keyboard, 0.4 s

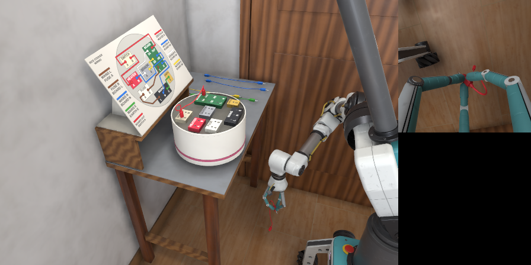R 281 1210 948, 2 100 -5, -39 6 92, 6, tips 0 -6 198, 9 5 198, -10 5 198. Base. Camera 1553, -4 61 79, 100 7 0

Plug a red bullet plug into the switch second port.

> r38 x3
